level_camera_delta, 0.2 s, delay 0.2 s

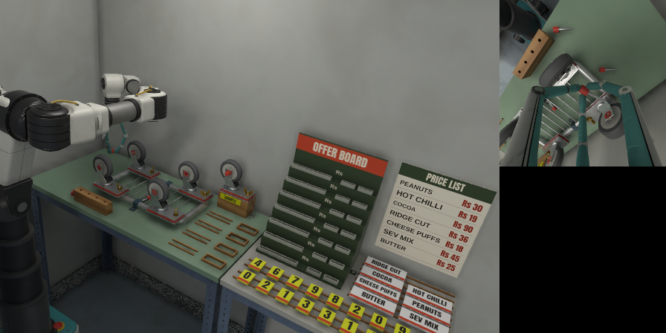R -491 818 1616, 0 100 -8, 29 7 95, 14, tips 0 -11 198, 14 7 199, -12 7 199. Base. Camera 981, 6 45 89, 99 -13 0

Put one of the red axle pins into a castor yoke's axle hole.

R537534525505513501486t500504499i484495494m513496495 B500500500
